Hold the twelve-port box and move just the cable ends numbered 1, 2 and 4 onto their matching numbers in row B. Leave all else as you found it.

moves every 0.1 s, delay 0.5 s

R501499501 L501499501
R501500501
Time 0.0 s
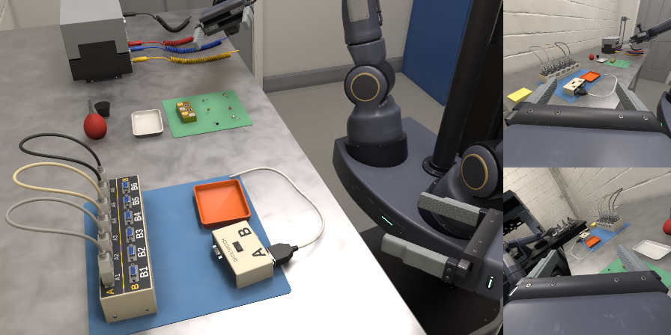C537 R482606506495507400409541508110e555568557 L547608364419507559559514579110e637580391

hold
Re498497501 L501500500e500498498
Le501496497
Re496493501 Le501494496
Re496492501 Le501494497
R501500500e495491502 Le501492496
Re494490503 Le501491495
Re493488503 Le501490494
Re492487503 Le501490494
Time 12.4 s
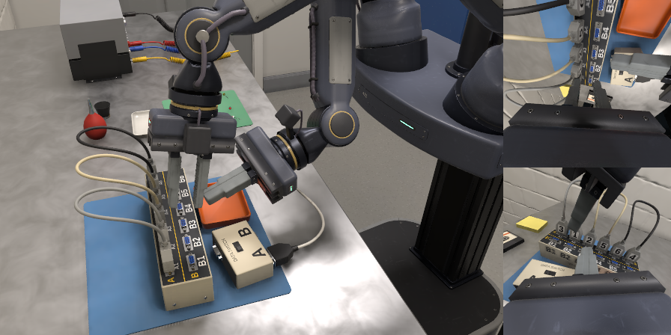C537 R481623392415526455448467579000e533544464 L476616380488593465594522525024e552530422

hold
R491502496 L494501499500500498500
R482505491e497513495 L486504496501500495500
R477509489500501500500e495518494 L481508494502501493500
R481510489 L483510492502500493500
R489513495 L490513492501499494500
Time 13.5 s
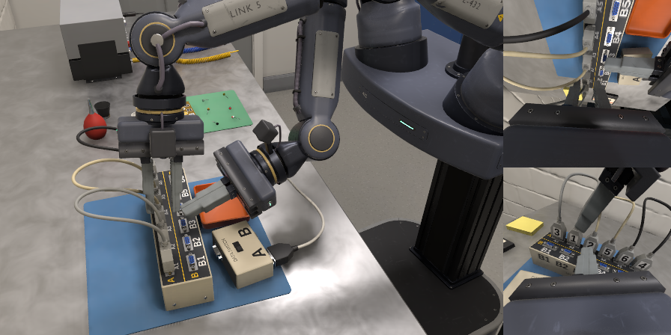C537 R473627387414526456449467579000e531550463 L467619379498593464597511523024e543545422

hold
hold
L500500500
L500500500500500499476
hold
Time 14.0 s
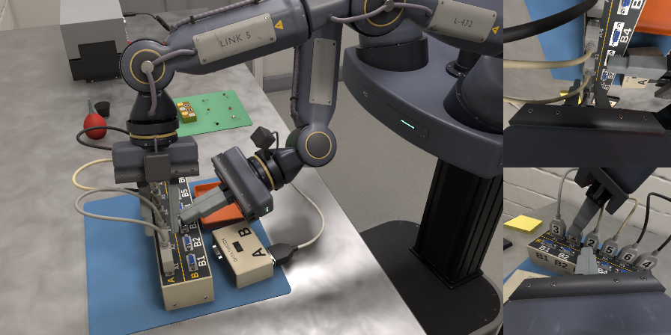C537 R472629387414525455449467580000e530553462 L467625376502593464597507524024e540556420

hold
hold
L500498500
L500495500
L499492500500499501500
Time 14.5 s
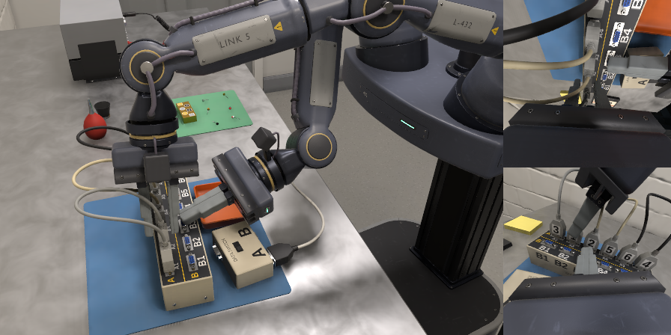C537 R472629387414524455449467580000e530554462 L467626376503593464597507524023e539557419

L499488500
L498485500
hold
L499495500
hold
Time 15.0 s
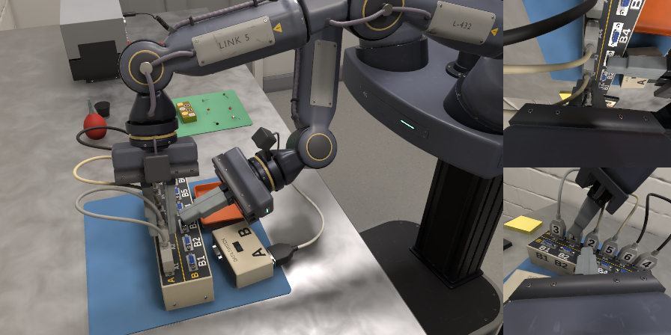C537 R472629387414524455449467580000e530554462 L468626376503593464597506525014e539557419

hold
hold
hold
hold
L500500499
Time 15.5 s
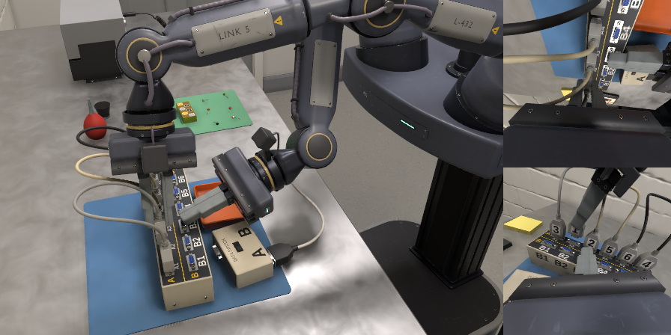C537 R472629387414524455449467580000e530554462 L467622376502593464596507525014e540556419

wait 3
L510494503500500499500
L519489503501500497500
L524490494501500497500
L525497482501499497500
L519506479
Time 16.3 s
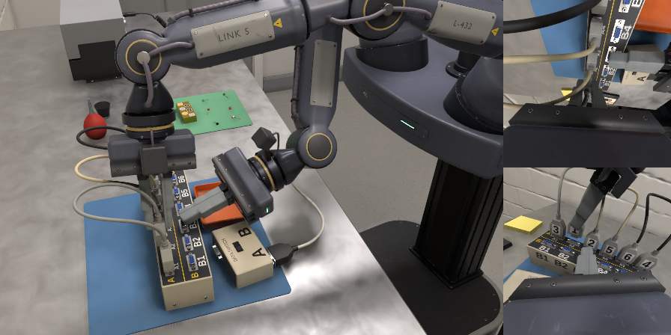C537 R472629387414524455449467580000e530554462 L467622375503593464596507525014e539557419

L510511482
L503510491
hold
L500500500
hold
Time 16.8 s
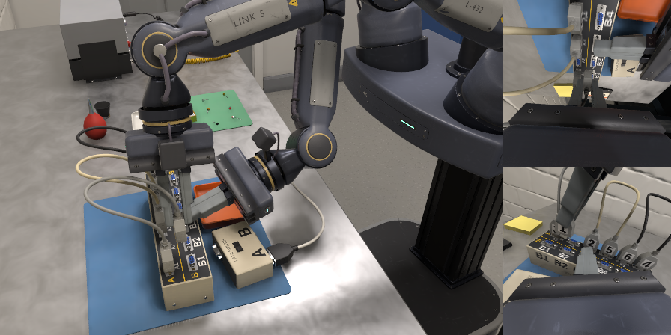C537 R472629387414524455449467580000e530554462 L475619373506593465597503526014e544547418

hold
hold
hold
hold
hold
hold
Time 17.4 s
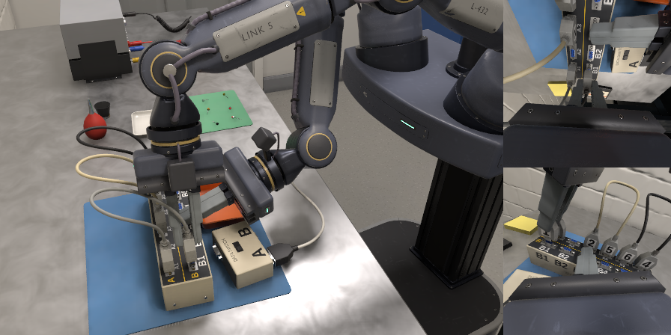C537 R472629387414524455449467580000e530554462 L478623368507593465597503526014e544547416

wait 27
L501502501
L501504501
L501506501
L501507500
L500509500
L500512500
L500515500
L501516500
L501514500
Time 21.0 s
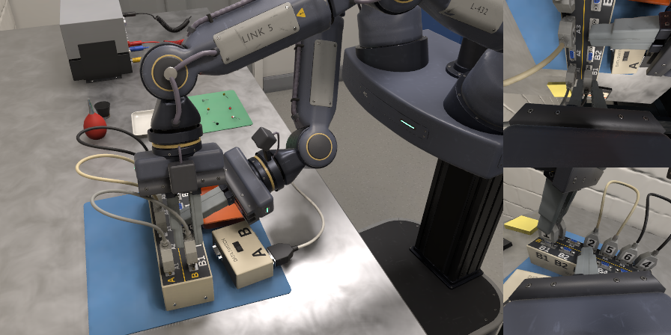C537 R472629387414524455449467580000e530554462 L478624369507593465597503526014e544547416

L500513500
L500506500
L500499500
L500498500
hold
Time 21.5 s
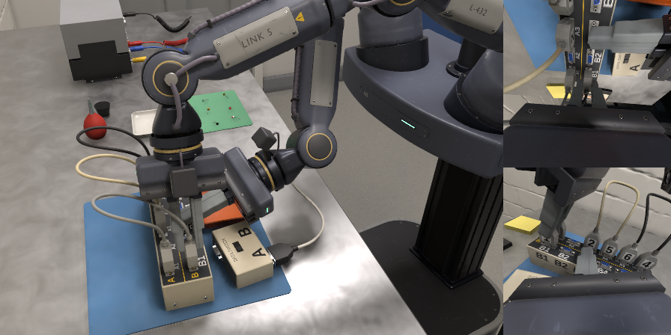C537 R472629387414524455449467580000e530554461 L478626369507593464596503526014e544548416

L500497500500500501500
hold
R506524505
hold
L500498500500500500510
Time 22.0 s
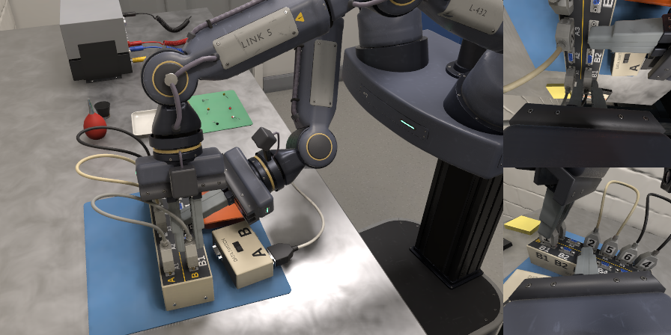C537 R472629387414524455449467580000e530554462 L478626369507593465597502526014e544548416

L500498500500500500506
hold
hold
hold
hold
L500499502
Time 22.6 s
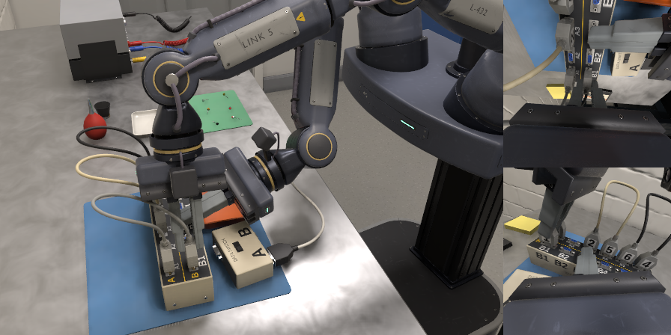C537 R472629387414524455449467580000e530554462 L478626369507594466597503526014e544548416

L500493508
L498486517499501501500
L494485529499502503500
L490488540499502504500
L488492545499502504500
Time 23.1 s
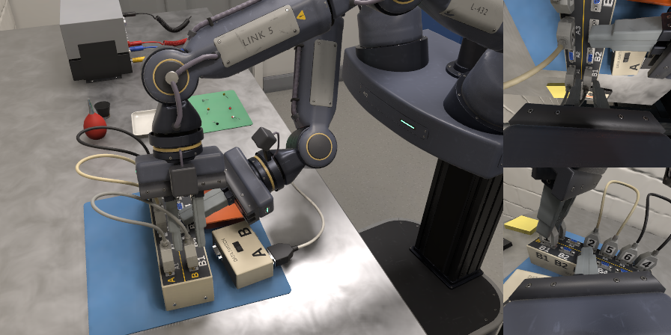C537 R472629387414524455449467580000e530554462 L478625369506594465597503526020e544547416

L486493542499502504504
L480495527499501503500
L475499508
L480508493501499499500
L489515486501498497500
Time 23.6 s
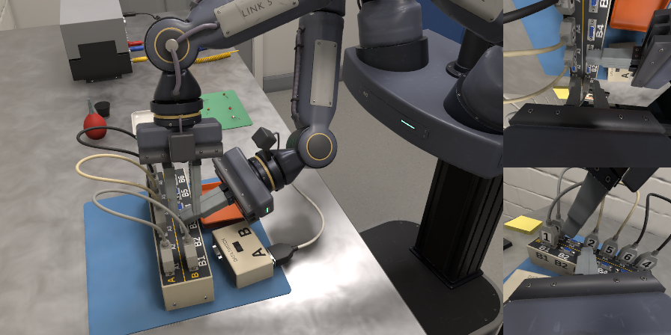C537 R472629387414524455449467580000e530554462 L475619382502593464597507524020e545541422

L497518486501498497500
L500517490
L501510495
L501504498500500500500
hold
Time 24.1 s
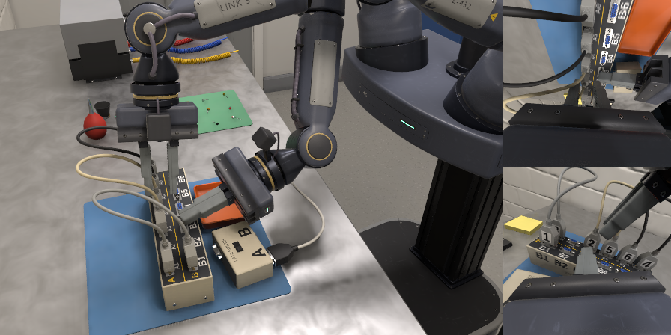C537 R472629387414524455449467580000e530554462 L465620389500593463597509523024e541548428

hold
L500500500500500500476
hold
hold
hold
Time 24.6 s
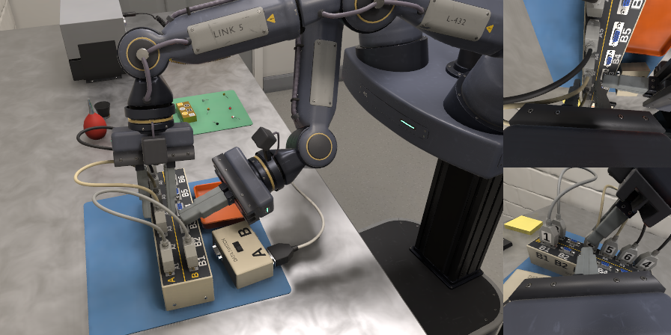C537 R472629387414524455449467580000e530554462 L465625385503593464597507525024e538557424

hold
hold
L500499500
L500495500
L500491500
L501484499
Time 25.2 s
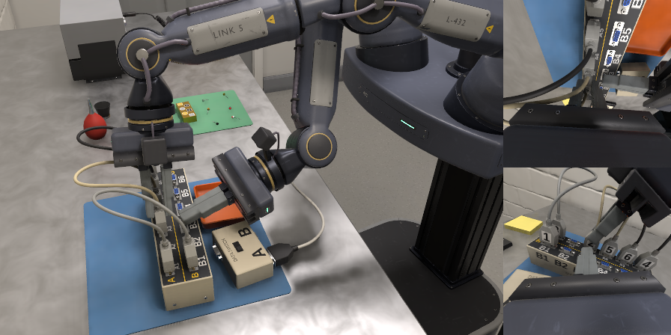C537 R472629387414524455449467580000e530554462 L465625385503593464597507525014e538557424

L504478497499500500500
L515481489499499499500
L527495483501499497500
L526505483501499497500
L519512487
L510511494
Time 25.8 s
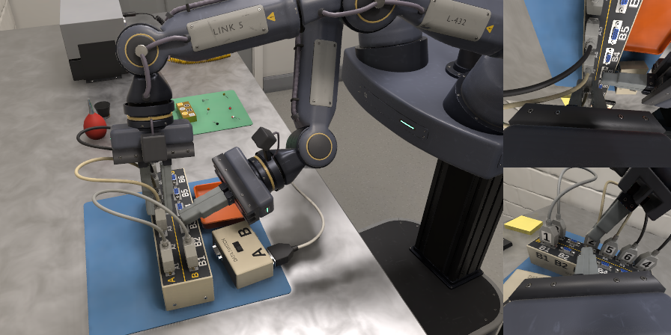C537 R472629387414524455449467580000e530554462 L465622385503593464597507525014e539556424

hold
hold
hold
L500502501
L500504501501500499500
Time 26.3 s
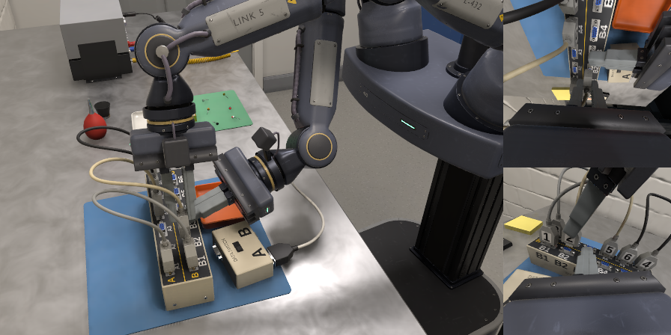C537 R472629387414524455449467580000e530554462 L475622378506593465596503526014e543546422

L500506500
L500507500
L500509500
L500511500
L500514500
L501516500
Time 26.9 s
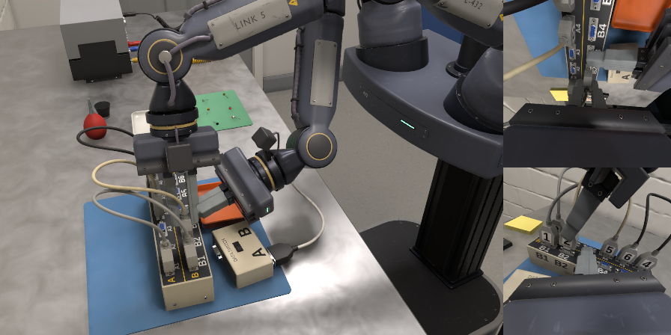C537 R472629387414524455449467580000e530554462 L476623378507593465596503526014e543546421

L500515500
L500513500
L500506500
L500499500
L500497500
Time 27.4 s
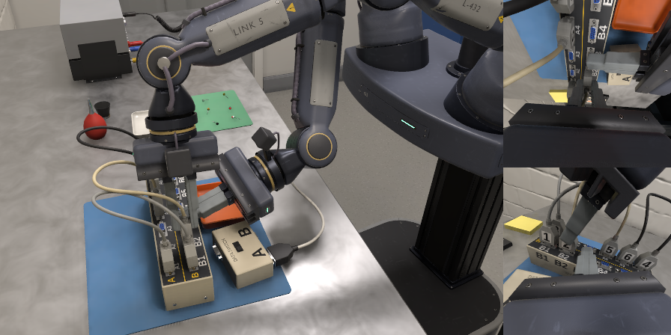C537 R472629387414524455449467580000e530554462 L476625378507593465596502526014e542548421

hold
hold
L500497501500501500510
L500497501500501500506
hold
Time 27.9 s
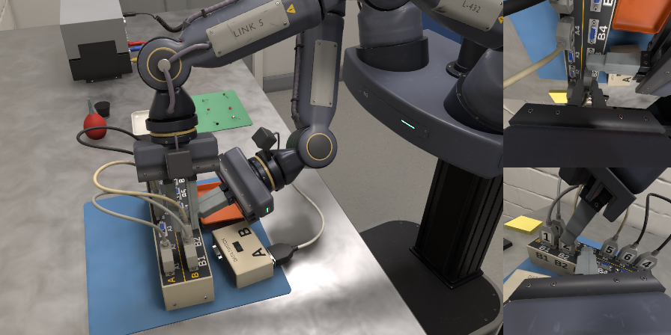C537 R472629387414524455449467580000e530554462 L476625378507593465596502526014e542548421

hold
L500497504501499501500
L499490510503499502500
L497487518508500504500
L495491523512501505500
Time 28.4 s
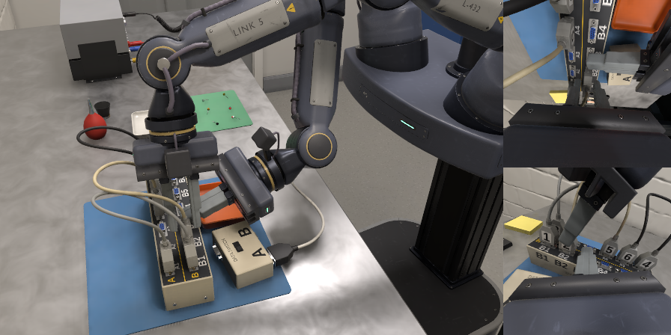C537 R472629387414524455449467580000e530554462 L475625378507594465597502525024e543547421

L494496526515500506500
L494498527517500506500
L493497526517500507500
L493497527517500507500
L493497527517500507500
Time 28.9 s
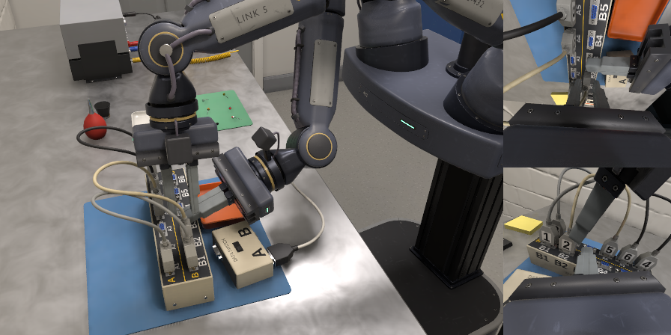C537 R472629387414524455449467580000e530554462 L475621383504596472597504526020e544544421

L494497526516500507500
L493496526516500507500
L493496526516500507500
L489497522515500506504
L481497514512500505500
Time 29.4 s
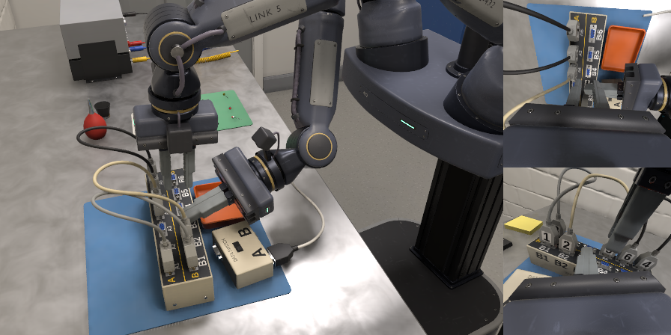C537 R472629387414524455449467580000e530554462 L471620397492600500596508527020e548540416

L475501509508501502500
L477510509504502498500
L484517511502502497500
L491520511501501498500
L496515507500501499500
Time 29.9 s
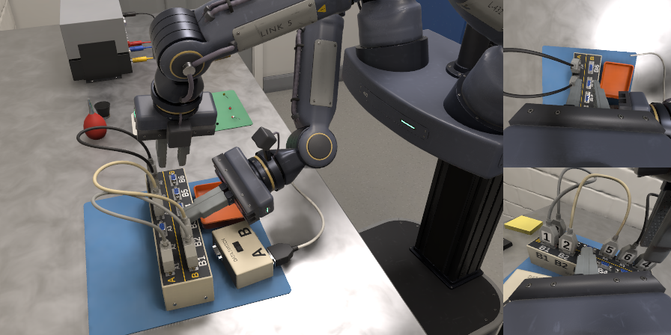C537 R472629387414524455449467580000e530554462 L466618409481594527595511530020e551539410

hold
L500502501500500500500
hold
hold
hold
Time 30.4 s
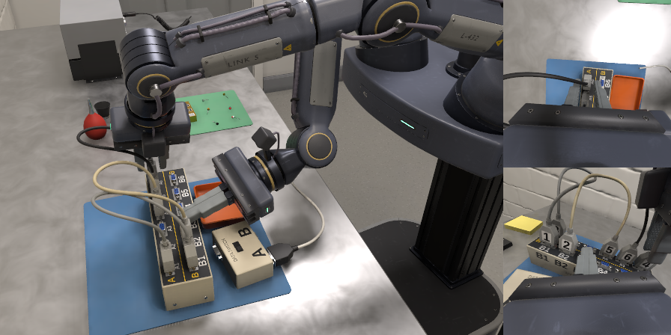C537 R472629387414524455449467580000e530554462 L457624413483593533596507528024e542556411

L500500500500500500476
hold
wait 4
L500498500
L499494500
L499489500
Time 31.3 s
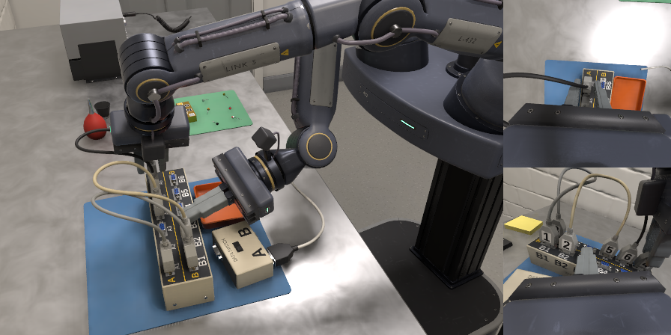C537 R472629387414524455449467580000e530554462 L457625414484593533596507528023e542557412

L499483500
L507480501500500501500
L521485502501500498500
L529495495501501496500
L523498481
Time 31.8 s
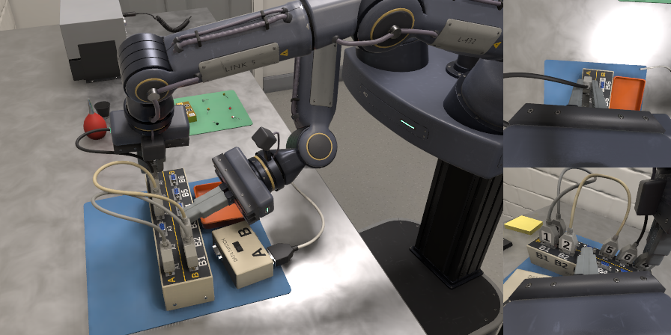C537 R472629387414524455449467580000e530554462 L457625414485593533596506528014e542558412

L517500469
L513500463
L510504468
L506511477
L504512488
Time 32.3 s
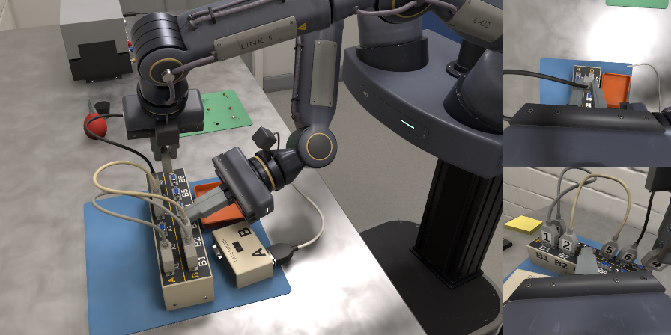C537 R472629387414524455449467580000e530554462 L465619413487593534596504527014e546547410

L501507495
hold
L500500500
hold
L501501500
